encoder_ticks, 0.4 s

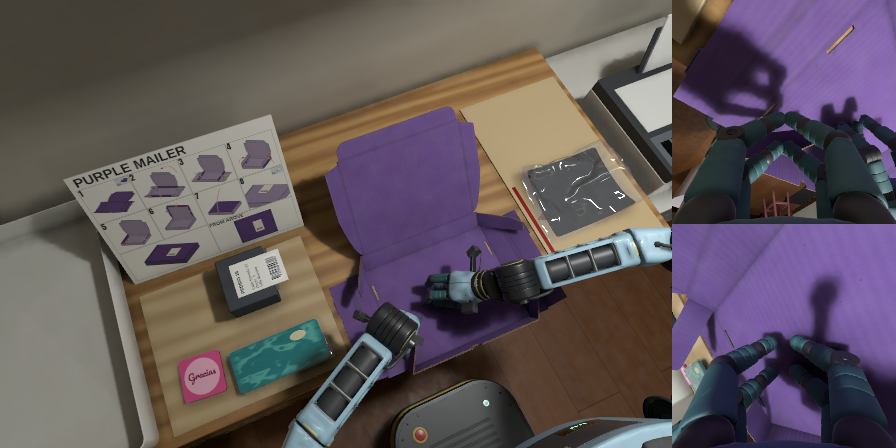R joints 102 31 -106 114 -101 48 30, 453 36 24, 28 46 -84, -44 -72 -54, 12, tips 18 -14 131, 19 14 131, -19 14 131, -19 -14 131. L joints 103 59 -97 122 -75 78 15, 395 147 58, 0 -25 -97, 68 -71 18, 0, tips 19 7 130, 19 -6 130, -19 -7 130, -19 6 130. Torso joints 545. Base. Camera 320 331 1030, 35 -14 -93, -39 -92 0
3204,2400,841,3342,899,2590,2387,12,18,-14,131,19,14,131,-19,14,131,-19,-14,131,3220,2722,946,3438,1189,2931,2219,0,19,7,130,19,-6,130,-19,-7,130,-19,6,130,545,0,0,2048

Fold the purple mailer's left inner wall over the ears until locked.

3190,2396,830,3333,891,2582,2384,38,18,-14,130,19,41,136,-19,43,135,-19,-14,131,3253,2772,982,3408,1244,3005,2156,0,19,6,130,19,-3,129,-19,-4,129,-19,2,129,544,0,0,2048
